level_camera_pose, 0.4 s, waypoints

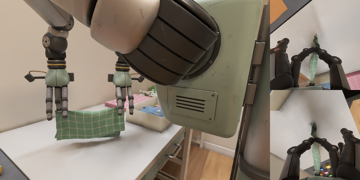R -53 191 616, -3 100 1, 36 2 -93, 0, tips 0 -11 144, 23 77 145, 0 6 146, -23 77 145. L -270 189 534, 2 100 0, -36 1 93, 0, tips 0 9 145, 23 -78 145, 0 -7 147, -23 -89 140. Base. Camera 352, 1 19 98, 100 -5 0
R487548404497600501536502407000t500500500i500500500m500500500r500500500 L433547384502600500464501593000t500500500i500500500m500500500r500500500 B500500500

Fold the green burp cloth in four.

R484548393497600501515501401001t500513494i500501500m500479488 L427547386502600500486500599000t500484492m500523488
